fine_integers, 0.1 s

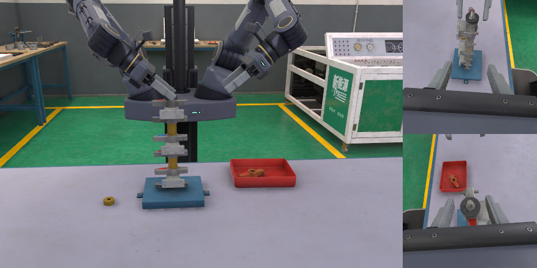R 570 -28 323, -2 77 -64, 100 3 0, 55. L 566 133 343, 1 -77 -64, -100 -2 0, 62. Base. Camera 1557 -2 548, -94 6 -33, 6 100 0
56970,-2826,32254,-16749,-17205,-7855,5482,56614,13349,34333,17219,-16876,8018,6242,0,0,0

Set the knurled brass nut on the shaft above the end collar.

56944,-3788,32578,-16747,-17232,-7840,5482,56605,13342,34339,17221,-16878,8015,6242,4,-3,0
